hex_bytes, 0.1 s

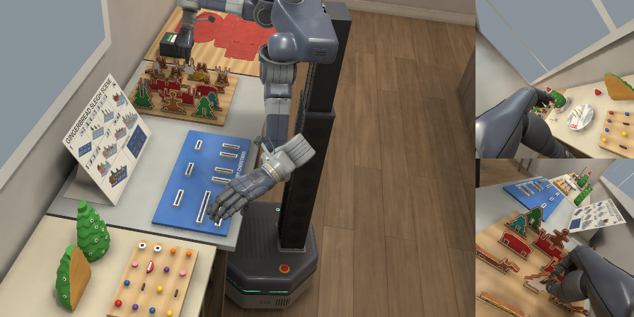R -149 1180 1997, -1 100 -1, -17 -1 -99, 0, tips 15 37 125, 16 55 126, 6 44 69, -10 42 61, -21 40 55. L 36 956 886, -39 87 -29, 71 48 51, 96, tips 15 12 123, 21 -106 124, 4 -106 125, -13 -107 122, -28 -104 102. Base. Camera 2128, 4 66 75, 100 -6 0

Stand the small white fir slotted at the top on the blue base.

7EE810803800800800FFC8008008008008008008008008008008008008008008008027ED81A800800800000800800800800800800800800800800800800800800800809804800
